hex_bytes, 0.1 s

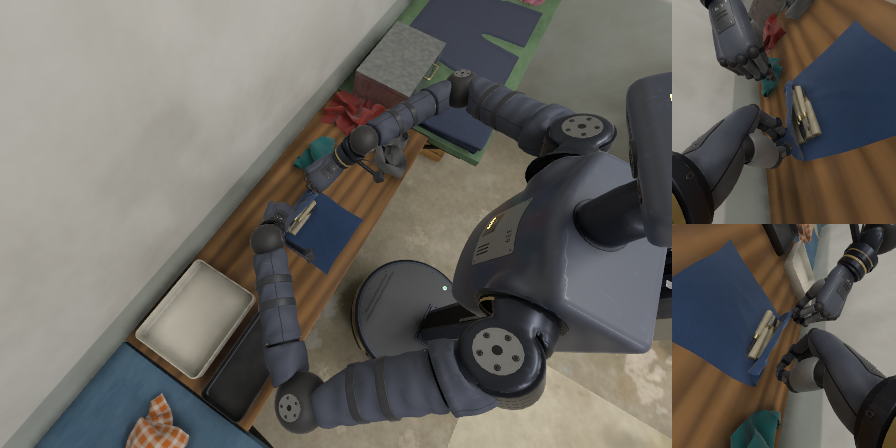R -14 795 448, -35 89 29, -64 0 -77, 0, tips 15 43 123, 17 53 125, 6 45 63, -10 43 56, -22 42 51. L -108 810 322, -28 96 10, -36 0 -93, 0, tips 16 -45 122, 24 -55 125, 6 -52 123, -10 -43 56, -22 -42 51. Base. Camera 876, 6 92 38, 100 -7 0

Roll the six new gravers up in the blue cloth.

80F7FD8007FA7EB804FFF7F37A78337EA8548328007F98478087EB8418047ED83A80B803801800800800FFF800800800800800800800800800800800800800800800800800800
